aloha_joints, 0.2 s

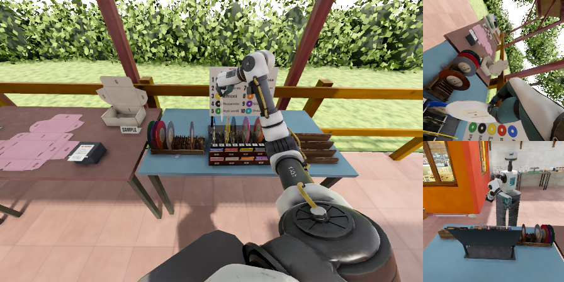R joints 49 44 94 63 -89 -47, 583 -422 367, 44 -17 -88, 61 78 15, 0, tips 15 40 124, 17 51 125, 7 46 63, -10 43 56, -22 42 51. Torso joints 355. Base. Head -32 43. Camera 78 -49 680, 60 -38 -70, -52 -85 1
[0.850, 0.766, 1.646, 1.097, -1.562, -0.826, 0.00, 0.015, 0.040, 0.124, 0.017, 0.051, 0.125, 0.007, 0.046, 0.063, -0.010, 0.043, 0.056, -0.022, 0.042, 0.051, 0.355, 0.000, 0.000, 0.000, -0.550, 0.751]

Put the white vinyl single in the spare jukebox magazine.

[0.776, 0.972, 1.597, 1.312, -1.454, -0.899, 0.00, 0.020, 0.067, 0.111, 0.022, 0.026, 0.112, 0.007, 0.045, 0.063, -0.010, 0.043, 0.056, -0.021, 0.042, 0.051, 0.355, 0.000, 0.000, 0.000, -0.550, 0.751]
